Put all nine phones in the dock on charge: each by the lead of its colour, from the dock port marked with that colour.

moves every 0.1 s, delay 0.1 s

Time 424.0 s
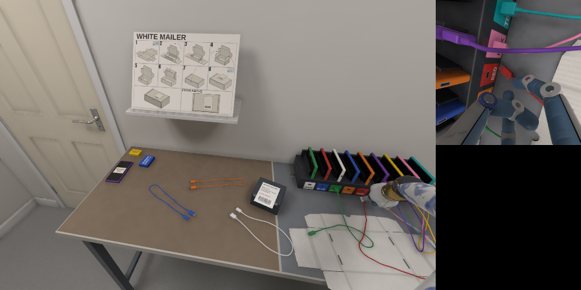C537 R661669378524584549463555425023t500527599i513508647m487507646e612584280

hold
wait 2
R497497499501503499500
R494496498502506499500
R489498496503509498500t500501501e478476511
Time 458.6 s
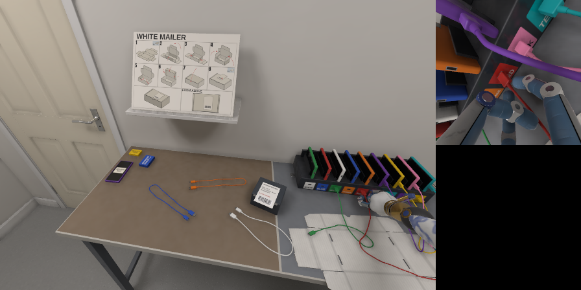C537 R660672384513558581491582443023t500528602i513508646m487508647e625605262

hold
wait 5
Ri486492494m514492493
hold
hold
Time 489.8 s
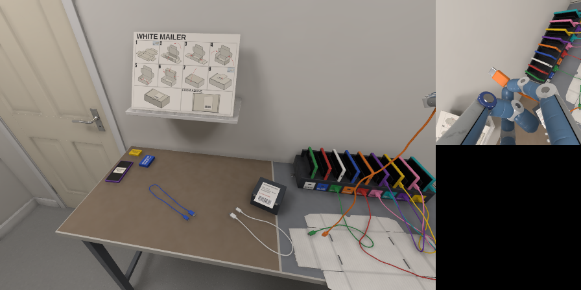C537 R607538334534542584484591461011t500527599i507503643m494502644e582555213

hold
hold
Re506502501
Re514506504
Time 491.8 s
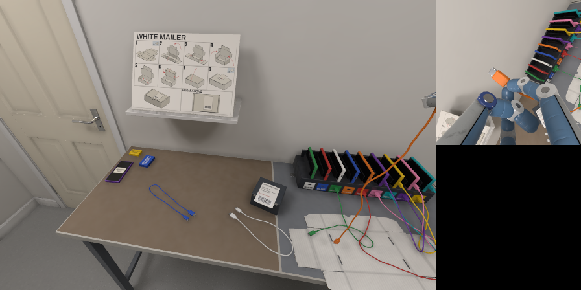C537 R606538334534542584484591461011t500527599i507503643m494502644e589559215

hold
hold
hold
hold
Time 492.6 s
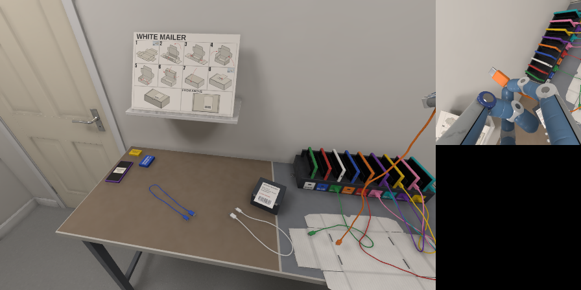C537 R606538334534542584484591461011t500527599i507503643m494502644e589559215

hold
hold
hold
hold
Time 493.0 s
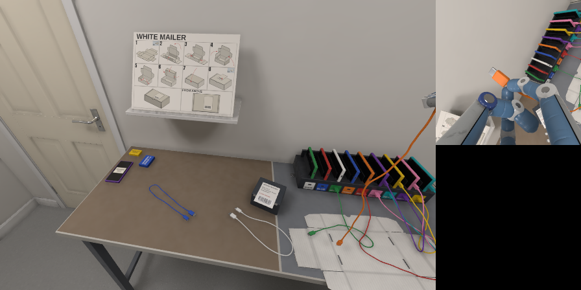C537 R606538334534542584484591461011t500527599i507503643m494502644e589559215

hold
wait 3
R501500500500502500500
hold
hold
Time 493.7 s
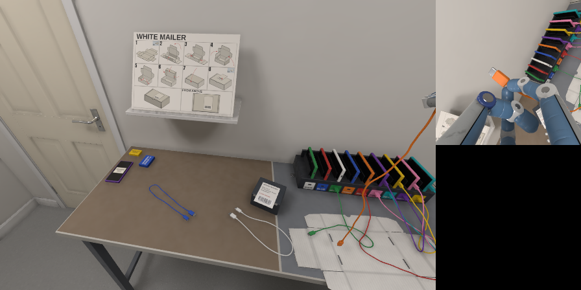C537 R607538334535542583483591461011t500527599i507503643m494502644e588558215

R500500500500501500500
hold
hold
hold
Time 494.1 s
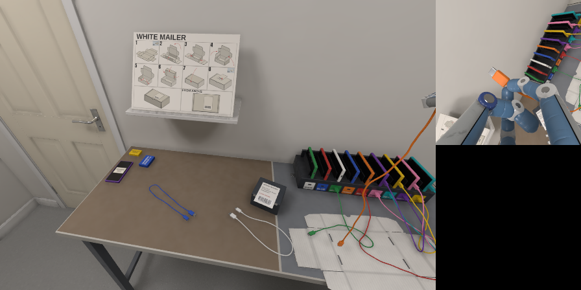C537 R607538334536542583483591461011t500527599i507503643m494502644e588558215

R498503499498499501500
R494507499495499502500
R489514498492498503500
R485520498489497504500
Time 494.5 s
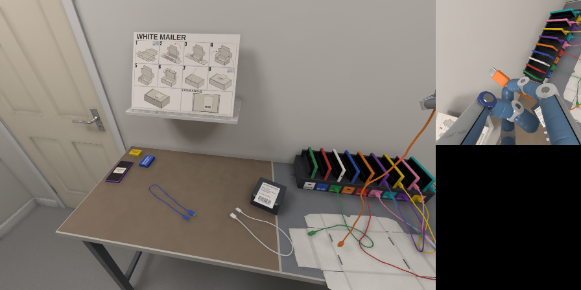C537 R605540333535547581482588457011t500527599i507503643m494502644e588557216

R485524496486497505500e497495507
R488526494486498506500e497495507
R495523491488499506500e499498504
R504519488490501504500
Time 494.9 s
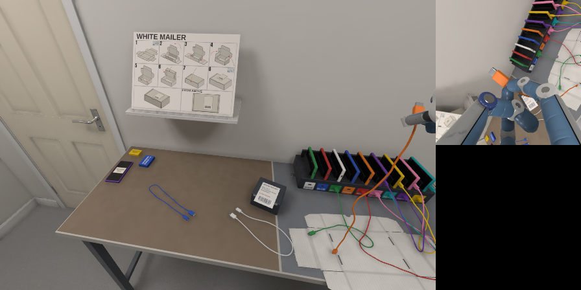C537 R599551331528564572477577441011t500527599i507503643m494502644e588556218

R513516485492503503500
R519514483495504502500
R523513482495504502500
R525514481495505503500
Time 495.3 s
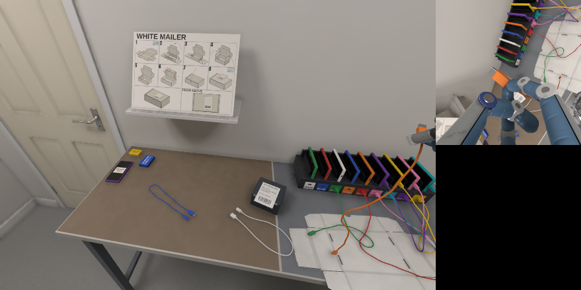C537 R605558324528571564472570434011t500527599i507503643m494502644e589558215

R526515480494505503500
R529516477493506504500
R532518475491507505500
R534519474490507505500e500502497
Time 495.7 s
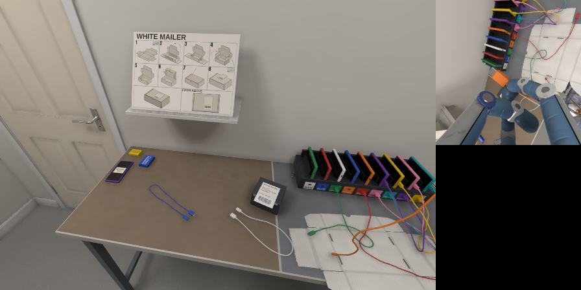C537 R617565314528579555462562431011t500527599i507503643m494502644e591561213

R534520474490506505500e500501499
R533520474491506505500
R529523478492504504500
R525529483493501503500
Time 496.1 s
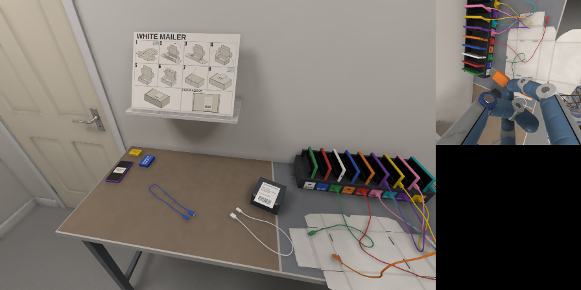C537 R633576302525588540452548427011t500527599i507503643m494502644e592563212

R517537491495497502500
R510544498497492501500
R504548504500488499500
R500552507501486499500
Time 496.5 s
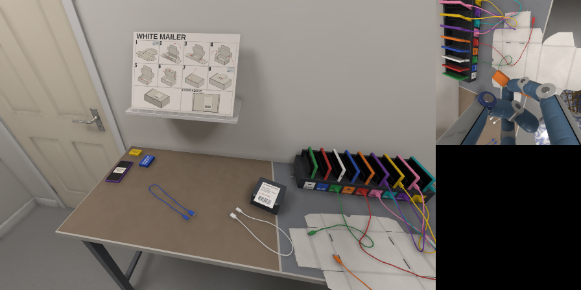C537 R638591300520590538457543421011t500527599i507503643m494502644e598572207

R499553508501485499500
R500553509502485499500
R500550512502487500500
R501546516501489500500
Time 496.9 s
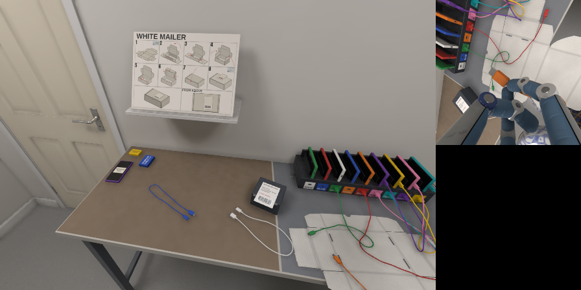C537 R637614304513589544476546414011t500527599i507503643m494502644e605585203

R502541524500491499500
R503534530499494499500
R504529536498497500500
R506526541498498500500
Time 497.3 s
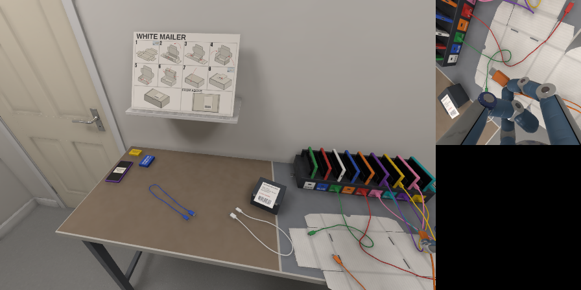C537 R638631315508589544486545412011t500527599i507503643m494502644e614591212

R506524542
R506523542499499500500e518507540
R506523541498500500500e516509541
R506524542498500499500
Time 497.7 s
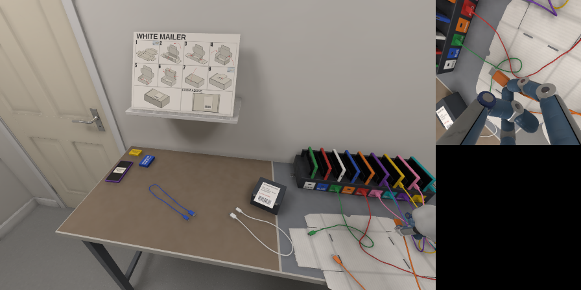C537 R640642332506591542488542410011t500527599i507503643m494502644e621594229

R506524543499499499500
R506523542499499500500
R506523542499500500500
R506523542499500499500
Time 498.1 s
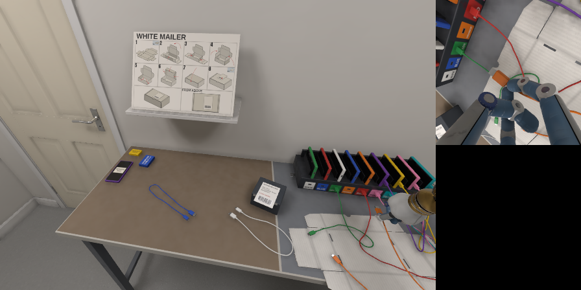C537 R643654353504592539490539408011t500527599i507503643m494502644e625598248

R506521538499499499500
R505519533e500515534
R504517528e499514529
R504515524500501499500e498513525
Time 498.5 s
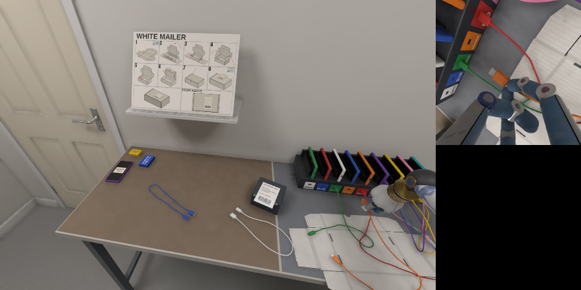C537 R644663366504593537491538408011t500527599i507503643m494502644e625605264

R504512519
R503510516
R503507511
R502504506
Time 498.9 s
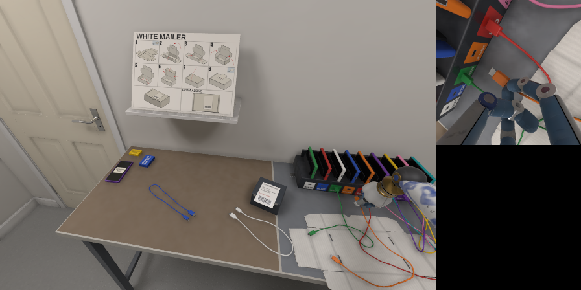C537 R646668374504593537491537408011t500527599i507503643m494502644e624608272

R501502503
hold
hold
hold
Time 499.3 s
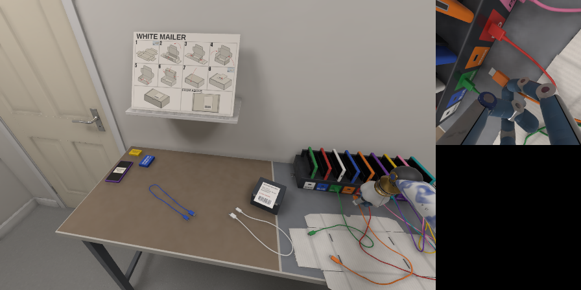C537 R646669375505593537491538408011t500527599i507503643m494502644e624609272

hold
hold
hold
hold
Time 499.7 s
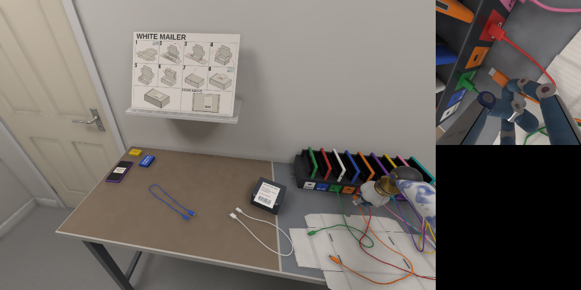C537 R646669375505593537491538408011t500527599i507503643m494502644e624609272

hold
hold
hold
R500499503
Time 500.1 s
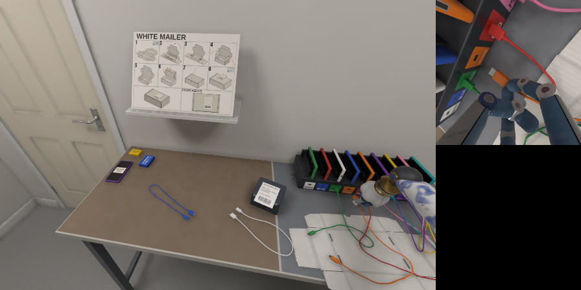C537 R646669375505593537491538408011t500527599i507503643m494502644e624609272

R501499507499499501500
R502500512
R503500514499499500500
R502499512499499500500
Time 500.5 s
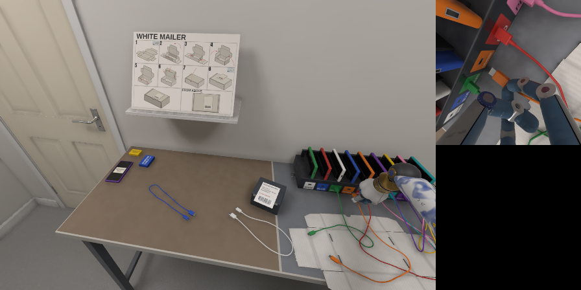C537 R647669379503593536492536407011t500527599i507503643m494502644e622610278

R501499509499499500500
hold
R501500501
hold
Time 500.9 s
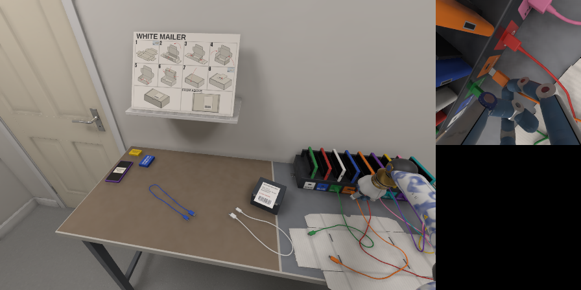C537 R647669382503594535492535407011t500527599i507503643m494502644e620610282

hold
hold
hold
R500500504
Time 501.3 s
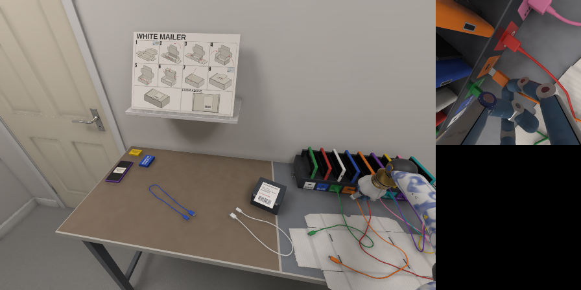C537 R647669382503593535492535407011t500527599i507503643m494502644e620610282

R500501508499500500500
R499503507
R498505504
R497506502
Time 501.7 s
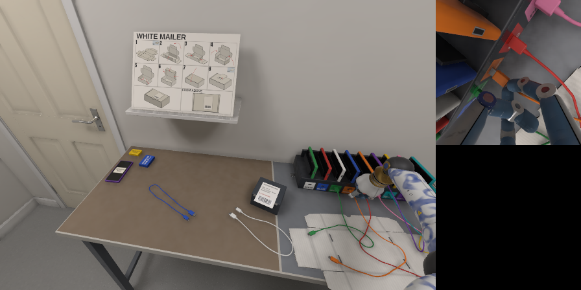C537 R647670384503594534492535406011t500527599i507503643m494502644e619611286

R497505502
hold
R501499501
R502497504
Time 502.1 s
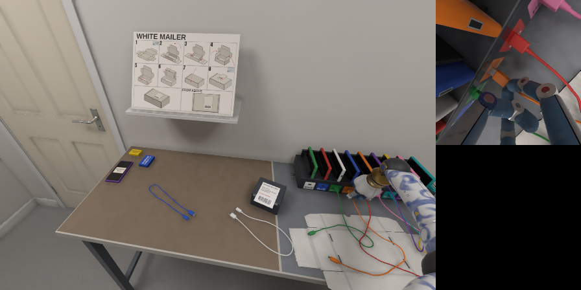C537 R647671385503594534492535406011t500527599i507503643m494503644e619612286

R501497507
R500498506
hold
Rt500501502
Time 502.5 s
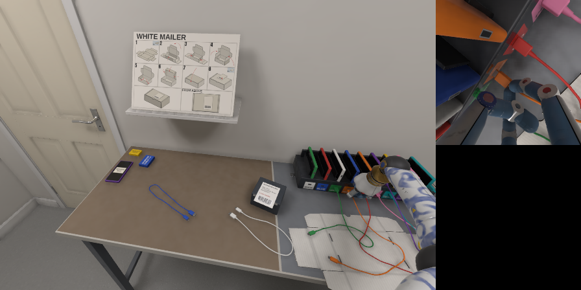C537 R647671386503594534492534406014t500527599i507506644m494506644e618612288

Rt500501503
R500500502502500500500t500501502
R501501502507501499500t500500499
R501501501513502498500t500499498
